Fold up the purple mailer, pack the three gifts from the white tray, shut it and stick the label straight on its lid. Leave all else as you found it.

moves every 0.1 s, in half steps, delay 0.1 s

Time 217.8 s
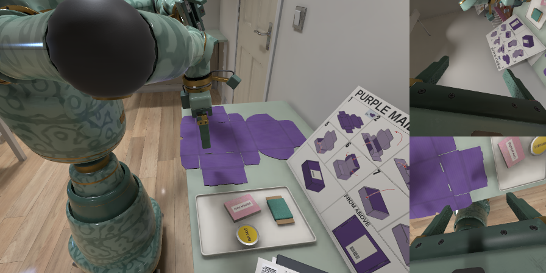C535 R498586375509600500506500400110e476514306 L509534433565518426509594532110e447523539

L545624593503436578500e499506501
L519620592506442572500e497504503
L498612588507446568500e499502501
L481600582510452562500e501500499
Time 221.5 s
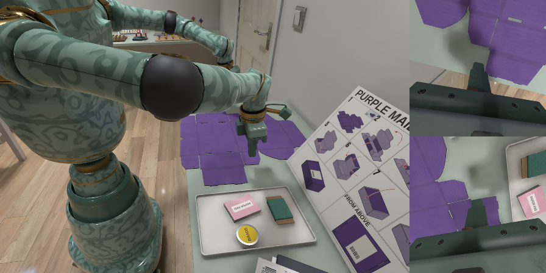C535 R534611381509600501507500400000e488534327 L527611482517599501402517493000e463541524

R501578513 L500574511500498500500
R501572507501498499500 L500568506
R499550501 L499548501
R499528501 L497526500
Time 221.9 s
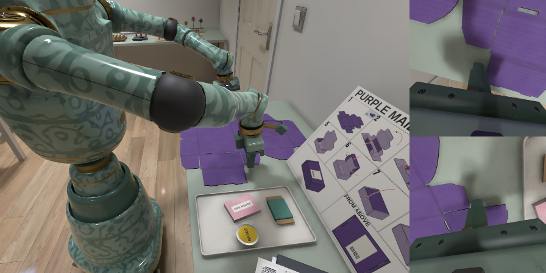C535 R534628383508600501508501400000e488543332 L527627484516599501402516492000e463548521

R500516500 L499510501
hold
R499516499499500501500
hold
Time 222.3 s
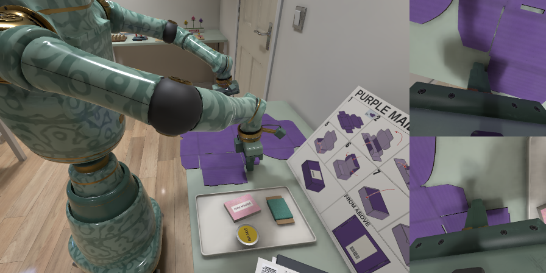C535 R534628383509600501508501400000e488543332 L527627484517598501402517492000e463548521

L499510501
R499516501 L497510500
R487510510 L489506500
R478504521 L477502502
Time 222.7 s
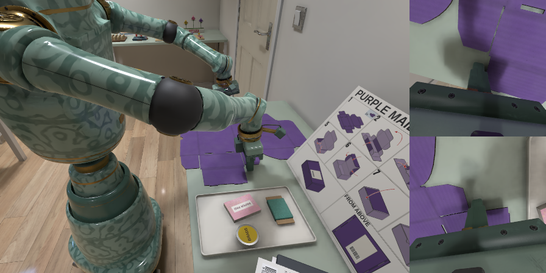C535 R534628383509600500508499400000e488543332 L527627484518598501402518492000e462548521

R472502538 L474502516
R474502548 L478502532
R482502548 L485502542
R486502544 L488502542
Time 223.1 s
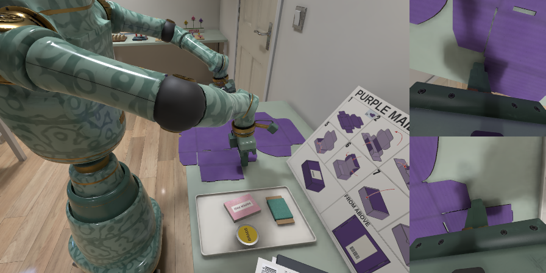C535 R530628390509600500508499400000e489543335 L523627488517598501402517492000e459548525

R489502538 L491502534
R491500531 L494500525
R497488517 L500488517
R500474508501500499540 L498474507501500499540
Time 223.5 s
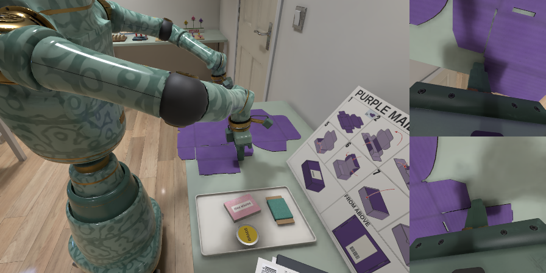C535 R528628396508600500508500400000e490543339 L521627494517599501402517492000e456547529

R482464531503500497540e507472510 L472460485502500496540
R459464564502500496540 L441458465500500494540
R447476587500500494516 L429464455500500492523
R446494594500500494500 L429476446502500493500
